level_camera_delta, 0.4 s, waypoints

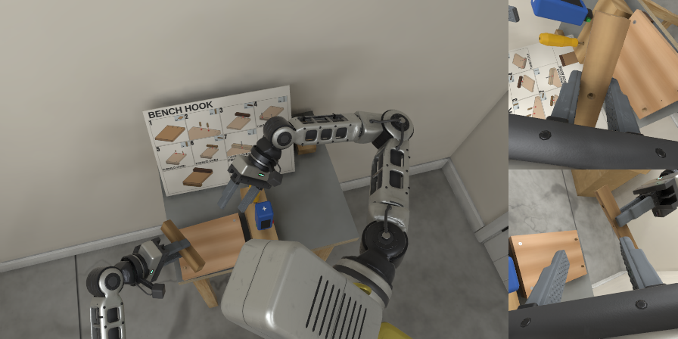R -53 957 380, -52 62 -59, -69 -71 -14, 57. L -181 1028 292, 65 57 50, -40 82 -41, 27. Base. Camera 1253, 0 90 44, 100 0 0

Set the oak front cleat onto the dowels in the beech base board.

R536509503535509464503 L463558500482526543473 B500500500
